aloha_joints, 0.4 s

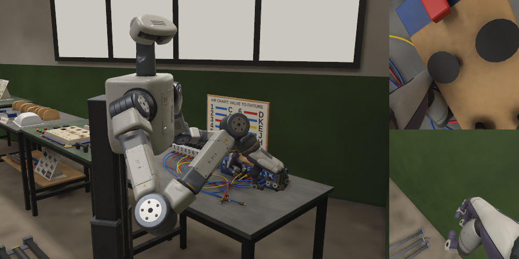R joints 27 38 -14 127 34 -103 32, 499 -258 316, 0 0 -100, 100 0 0, 16, tips 17 25 106, 17 69 108, 6 44 74, -10 41 66, -22 40 60. L joints -6 45 27 62 57 -80 116, 377 639 35, 68 -36 -64, 61 -20 77, 0, tips 11 -38 104, 18 -59 109, 7 -45 63, -10 -43 56, -22 -42 51. Torso joints 885. Base. Camera 479 -1259 728, -19 96 -22, 98 20 0
[-0.103, 0.778, 0.466, 1.074, 0.993, -1.396, 2.026, 0.00, 0.011, -0.038, 0.104, 0.018, -0.059, 0.109, 0.007, -0.045, 0.063, -0.010, -0.043, 0.056, -0.022, -0.042, 0.051, 0.475, 0.657, -0.238, 2.222, 0.591, -1.804, 0.562, 0.17, 0.017, 0.025, 0.106, 0.017, 0.069, 0.108, 0.006, 0.044, 0.074, -0.010, 0.041, 0.066, -0.022, 0.040, 0.060, 0.885, 0.000, 0.000, 0.000]

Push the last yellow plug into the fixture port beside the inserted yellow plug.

[-0.166, 0.760, 0.497, 1.154, 0.992, -1.373, 2.016, 0.00, 0.020, -0.059, 0.089, 0.024, -0.032, 0.088, 0.007, -0.045, 0.063, -0.011, -0.043, 0.056, -0.022, -0.042, 0.051, 0.471, 0.660, -0.234, 2.226, 0.594, -1.804, 0.562, 0.17, 0.017, 0.025, 0.106, 0.017, 0.069, 0.108, 0.006, 0.044, 0.075, -0.010, 0.041, 0.066, -0.022, 0.040, 0.060, 0.885, 0.000, 0.000, 0.000]
